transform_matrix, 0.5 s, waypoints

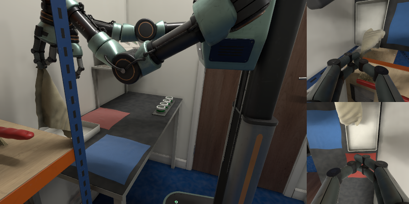R 670 -7 1056, 2 1 -100, 99 -16 1, 0, tips 0 1 142, 12 0 145, -12 -3 143. L 676 160 1127, 38 2 -92, -91 18 -37, 0, tips 0 -2 143, 12 -4 147, -12 4 144. Base. Camera 181 681 1216, 16 -93 -34, -98 -18 3
right matrix: 0.156 0.988 0.016 0.670 0.988 -0.156 0.006 -0.007 0.008 0.015 -1.000 1.056; gripper: 0.000; thumb: 0.000 0.001 0.142; index: 0.012 0.000 0.145; middle: -0.012 -0.003 0.143
left matrix: -0.162 -0.910 0.381 0.676 -0.983 0.181 0.015 0.160 -0.083 -0.372 -0.924 1.127; gripper: 0.000; thumb: 0.000 -0.002 0.143; index: 0.012 -0.004 0.147; middle: -0.012 0.004 0.144
base: 0.000 0.000 0.000

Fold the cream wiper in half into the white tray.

right matrix: 0.156 0.988 0.016 0.669 0.988 -0.156 0.005 -0.007 0.008 0.015 -1.000 1.056; thumb: 0.000 -0.005 0.145; index: 0.012 0.004 0.146; middle: -0.012 0.003 0.146
left thumb: 0.000 -0.024 0.127; index: 0.012 0.021 0.132; middle: -0.012 0.022 0.133
